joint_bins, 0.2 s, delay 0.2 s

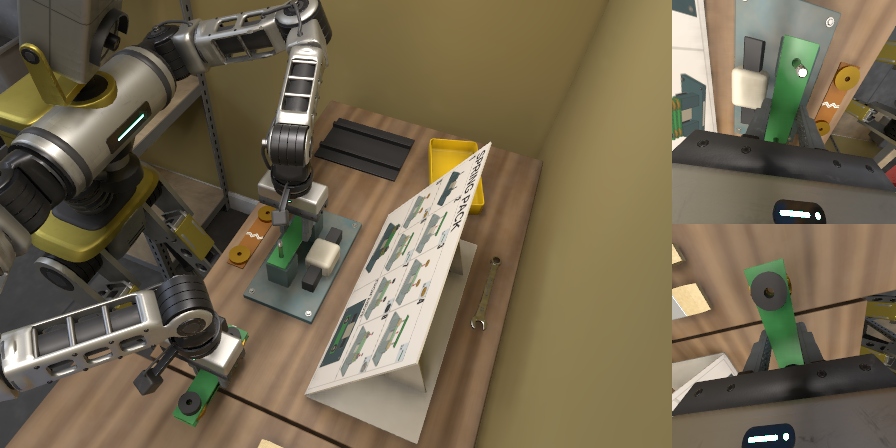R joints 110 63 -107 111 -81 88 -42, 409 -286 61, 0 0 -100, -100 4 0, 35. L joints 110 14 -103 92 -71 82 -17, 421 4 87, 0 0 -100, -100 3 0, 35. Torso joints 360. Base. Camera 686 -518 823, -21 59 -78, 93 36 2

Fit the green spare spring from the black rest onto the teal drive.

128 128 128 128 128 128 128 59 128 128 128 128 128 128 128 125 128 128 128 128
